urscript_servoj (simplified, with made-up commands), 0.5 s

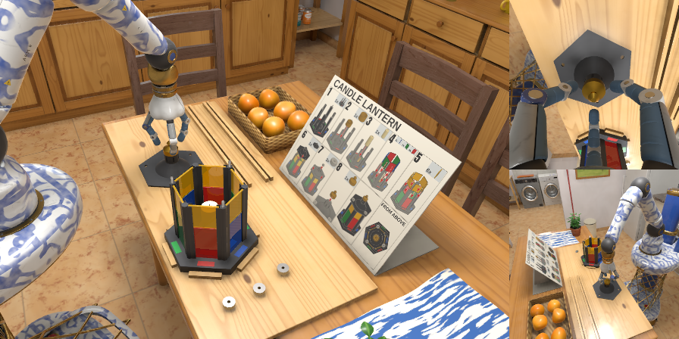R joints 21 30 18 112 -13 41 67, 483 -42 100, 0 1 -100, 46 -89 -1, 55, tips 0 -36 146, 30 18 146, -31 18 146. Torso joints 498. Base. Camera -147 -806 763, 63 48 -61, 62 -78 3
servoj([0.3634, 0.5153, 0.3175, 1.9558, -0.2269, 0.7099, 1.1779])
rq_move(156)
set_thumb([0.000, -0.036, 0.146])
set_index([0.030, 0.018, 0.146])
set_middle([-0.031, 0.018, 0.146])
set_torso([0.498])
set_base([0.000, 0.000, 0.0000])

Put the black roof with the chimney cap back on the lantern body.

servoj([0.3319, 0.5895, 0.2825, 1.9675, -0.2564, 0.6234, 1.2048])
rq_move(222)
set_thumb([0.000, -0.015, 0.142])
set_index([0.008, 0.004, 0.140])
set_middle([-0.008, 0.005, 0.140])
set_base([0.000, 0.000, -0.0001])
